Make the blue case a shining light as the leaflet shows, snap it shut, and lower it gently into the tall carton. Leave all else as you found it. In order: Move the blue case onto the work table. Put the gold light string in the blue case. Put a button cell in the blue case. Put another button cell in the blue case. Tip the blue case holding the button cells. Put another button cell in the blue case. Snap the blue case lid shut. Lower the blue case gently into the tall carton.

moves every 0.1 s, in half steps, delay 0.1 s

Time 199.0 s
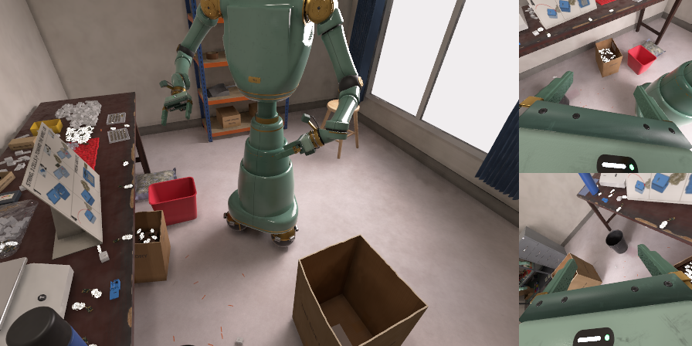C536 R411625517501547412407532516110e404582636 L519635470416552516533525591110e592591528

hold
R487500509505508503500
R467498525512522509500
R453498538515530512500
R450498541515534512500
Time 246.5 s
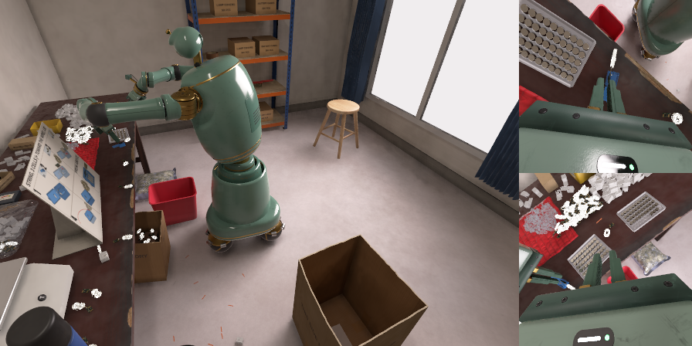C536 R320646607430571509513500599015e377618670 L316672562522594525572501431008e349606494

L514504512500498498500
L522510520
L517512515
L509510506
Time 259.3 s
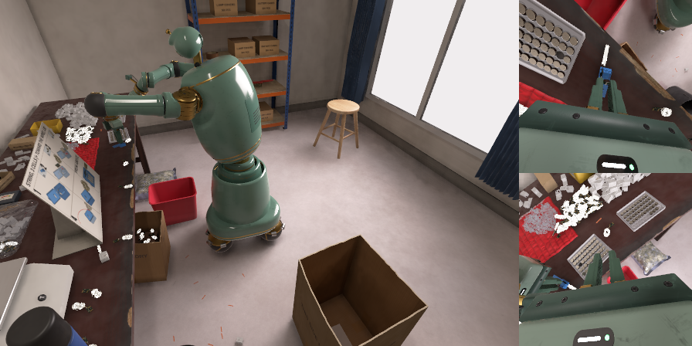C536 R320646607430571509513500599014e376613671 L320673560500600501572500431011e348598497

hold
L507502506
L510506511500498502500
L508506508
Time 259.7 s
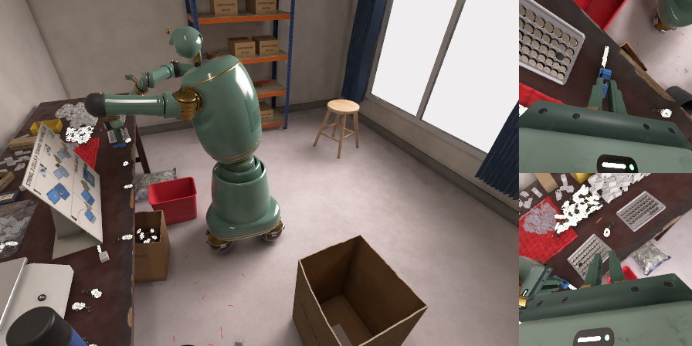C536 R320646607430571509513500599014e376613671 L320674561499600500573501431011e348598498

L503506503500500502500
L502506500
L502506500
hold
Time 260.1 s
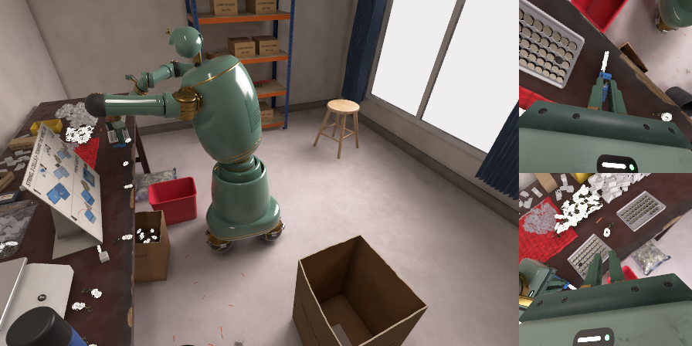C536 R320646607430571509513500599014e376613671 L321675562498600500573501431011e348598499

L502500500
hold
L502498500500500500513
hold
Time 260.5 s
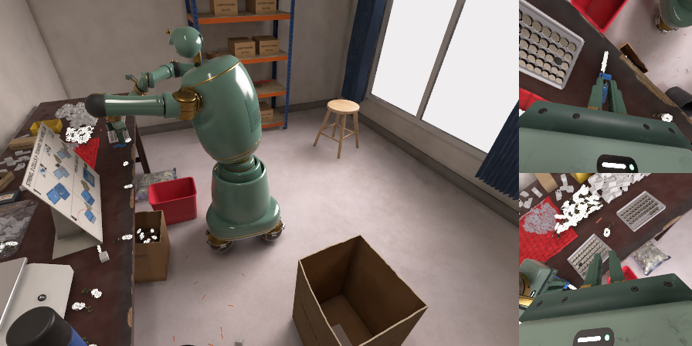C536 R320646607430571509513500599014e376613671 L321676562498600500573501431011e348599499

hold
hold
hold
L500496498
L500492498
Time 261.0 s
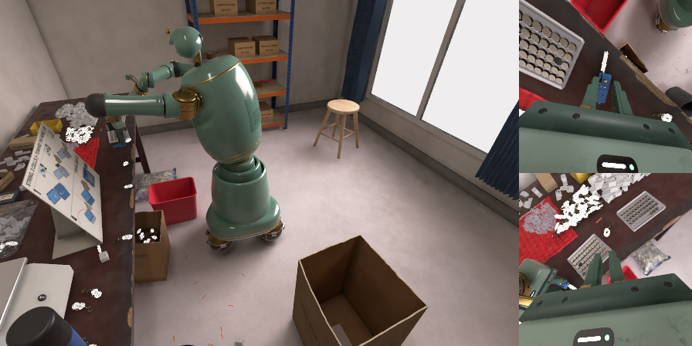C536 R320646607430571509513500599014e376613671 L321675562498600500573501431024e348599499

L500482500505498497500
R500500498 L498470501510494494500
R497516481500502500500 L492464500517488490500
R493538461 L490464499524482486497
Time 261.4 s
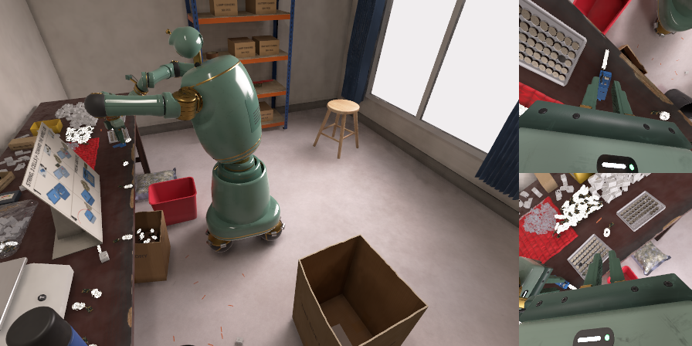C536 R320646607430571509513500599014e376613671 L321672562500600503574502433024e349598497

R488556441500504500500 L488464499529480485500
R487566431500506500500 L488464499529482485500
R487570429 L488462499529482483500
R488570435500504502500 L487462501529480483500
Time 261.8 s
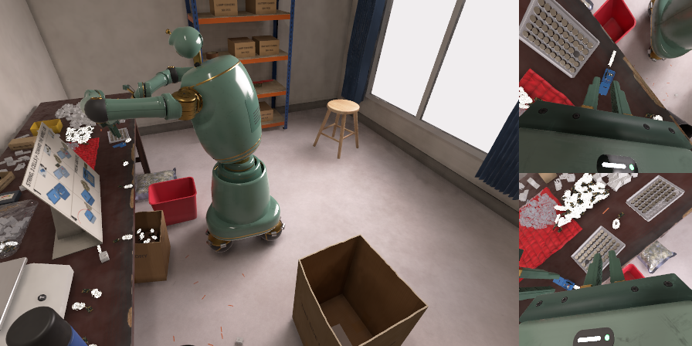C536 R317658595431571512517500599014e373619658 L318664562509597524583506444021e352600489

R489564456 L487460501529480485500
R491552477 L485460500527480484497
R496532493 L485460500527482484500
R498516500 L485460500529482485500
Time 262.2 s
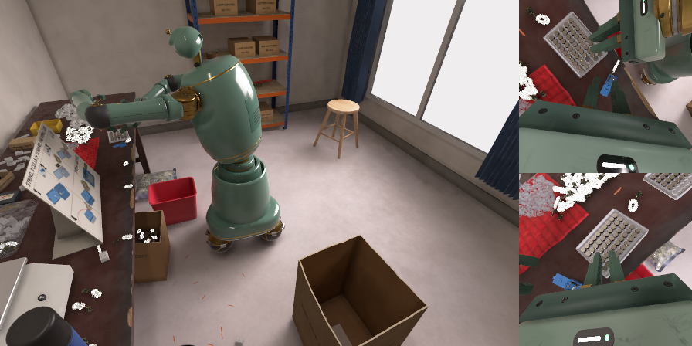C536 R315672585431571513519500598014e373627647 L315656562516588545591505459018e355603484

L485460500529482485500
R500500500 L487462501527482484500
L492474500519488490500
L496486499510494494500
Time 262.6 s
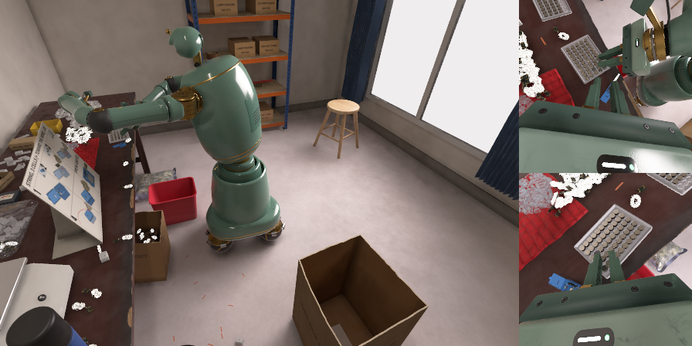C536 R314674585430571513518500598014e374628646 L311647562518574565596501472018e357606480

hold
hold
hold
R483500504
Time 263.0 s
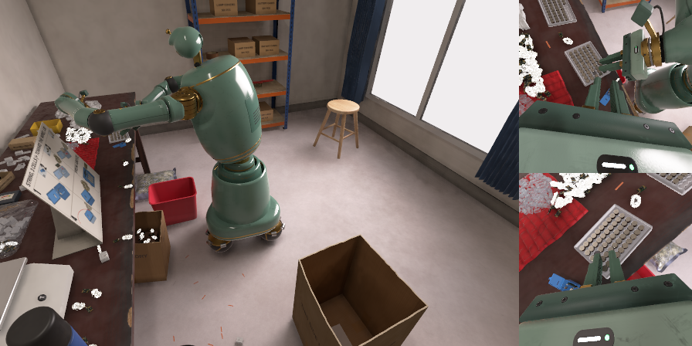C536 R314674585430571513518500598014e374628647 L311645562518571568597500475018e357607480

R463504507
R459504508
R465504508500500500500
R478504505
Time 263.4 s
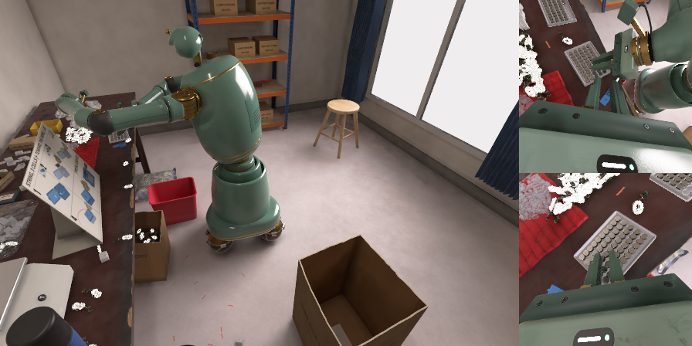C536 R308675587431571513519500598014e373628645 L311646562518571568597500475018e357607480

R491506502
R498508500
R500508498
R502506500
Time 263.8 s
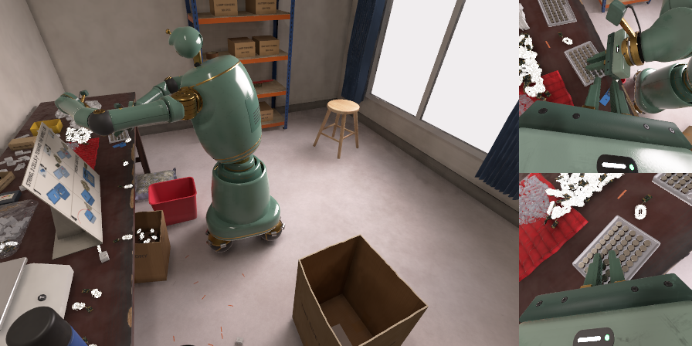C536 R305677587431571513519500598014e374628644 L311646562518571568597500475018e357607480

R502504500
hold
R500504500
R500504500500500500496
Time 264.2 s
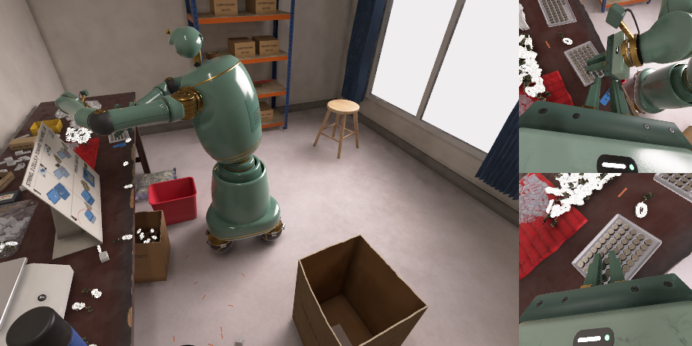C536 R305678587430571513519500598014e374629644 L311645562518571568597500475018e357607480

hold
hold
hold
hold
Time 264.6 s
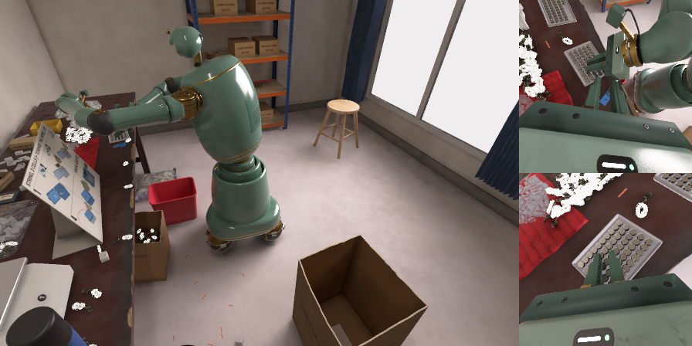C536 R305678587430570513519501598014e374629644 L311645562518571568597500475018e357607480

hold
hold
hold
R501504502
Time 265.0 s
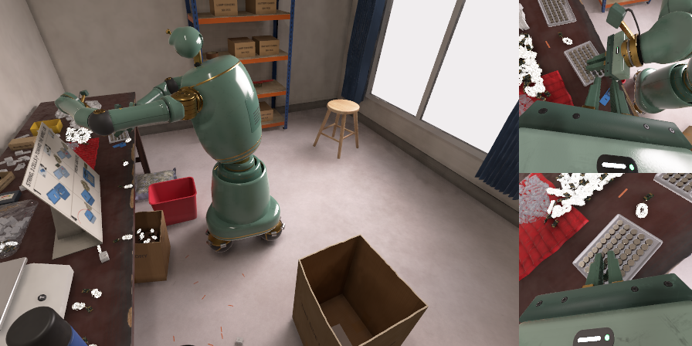C536 R305677587430570513519500598010e374629644 L311645562518571568597500475018e357607480

R501496502
R501486502
R502466500
R502452499496500499500
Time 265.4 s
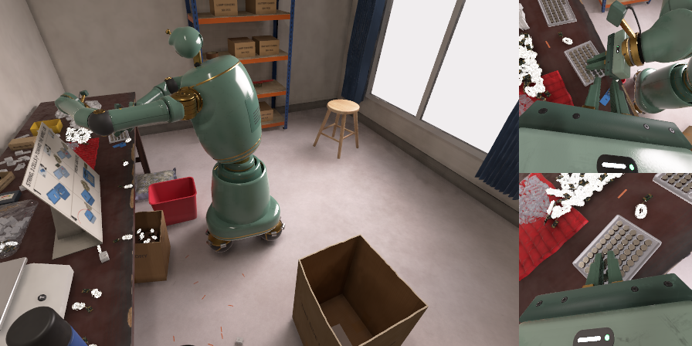C536 R305676587430570513519500598009e374628645 L311646562518571568597500475018e357607480

R504454493487502503500
R510462484476502506500
R511468480469502507500
R513474481465504508500
